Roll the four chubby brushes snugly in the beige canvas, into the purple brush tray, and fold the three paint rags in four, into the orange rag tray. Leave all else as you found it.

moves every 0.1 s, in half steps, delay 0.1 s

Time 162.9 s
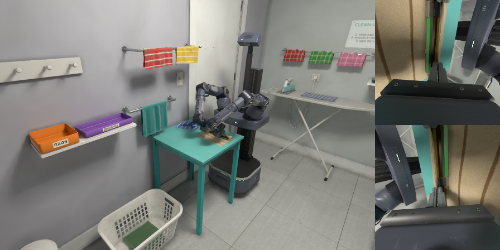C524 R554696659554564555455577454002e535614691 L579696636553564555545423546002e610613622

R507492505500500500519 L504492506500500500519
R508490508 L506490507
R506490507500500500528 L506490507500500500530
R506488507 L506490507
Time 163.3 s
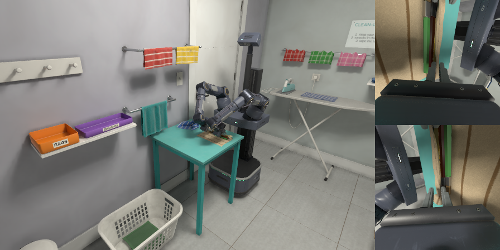C524 R555695660554564555455577454026e535613692 L580695637553564555545423546016e610612622

R506490507 L506490507
L505492504
hold
R502498501
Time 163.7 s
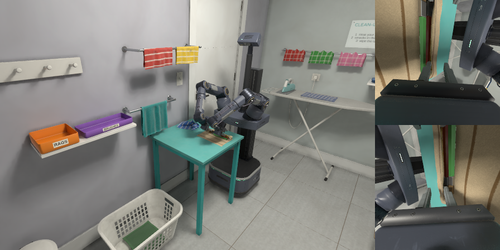C524 R556693661554564555455577454032e534611693 L581693637553564555545423546032e611610622

hold
hold
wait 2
R499492502492500508504 L500492500490500509504
R499484502482500516508 L500484500482500516509
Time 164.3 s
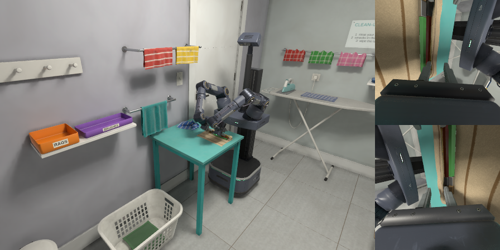C524 R556693661553565554455576454032e535609693 L581693637553565555545424546032e612608622

R504484506478500521500 L504482506478500521500
R509490510478500521513 L510490513478500521514
R512494514478500521500 L513492514478500521500
R513492514478500521505 L513492514478500521518
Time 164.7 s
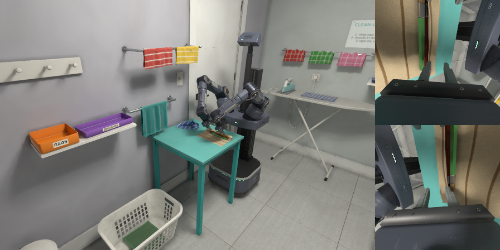C524 R557691662542579543445561443045e537595700 L582691639542580543555439557032e620595625

R513492514478500521500e527438533 L513490516478500521500
R512492514478500521505e528444532 L512492514480500522516
R512492514478500521500 L512492514478500521500
R513492514478500521506 L513492516478500521507
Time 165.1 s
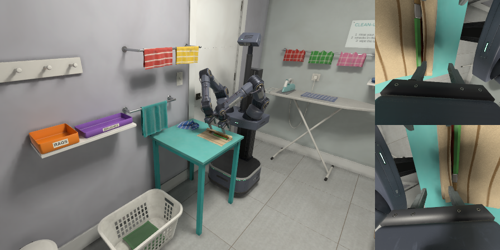C524 R560689665529591529436541435055e543583708 L584689641528591530564459565055e628583630

R521498522478500521500 L519498521478500521500
R527504529481500520506 L526504526481500520506
R530508532481500520500 L529508530479500519500
R528508532481500520507 L527508529479500519506
